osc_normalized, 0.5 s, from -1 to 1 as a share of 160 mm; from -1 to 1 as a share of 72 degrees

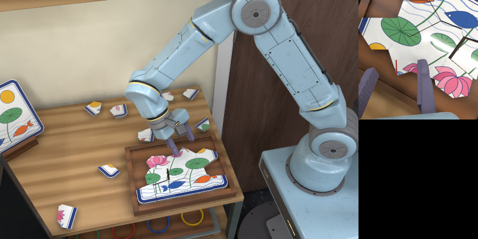R 457 -82 917, -33 41 -85, 77 63 0, 57. Base. Camera 568 486 1648, -14 -67 -73, -98 21 -1

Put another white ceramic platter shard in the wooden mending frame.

[0.476, -0.647, -0.051, 0.081, 0.027, -0.547, -0.58, 0.000, 0.000, 0.000]
